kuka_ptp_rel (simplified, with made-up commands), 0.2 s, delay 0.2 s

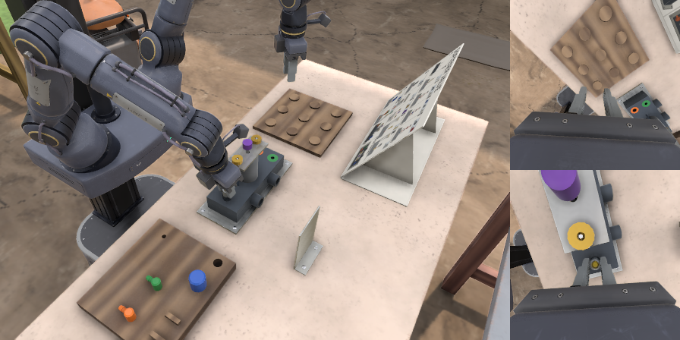R joints -23 35 -16 90 4 54 107, 510 -93 80, 4 25 -97, 99 -17 0, 19. L joints -6 16 -7 88 -19 76 -131, 459 286 176, 0 0 -100, 72 -70 0, 31. Torso joints 436. Base. Camera 890 -570 806, -36 57 -73, 84 54 1

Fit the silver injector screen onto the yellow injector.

R: PTP_REL {A1 -0.02, A2 0.01, A3 0.00, A4 -0.05, A5 0.00, A6 0.01, A7 0.04}
R: GRIP(34.0)
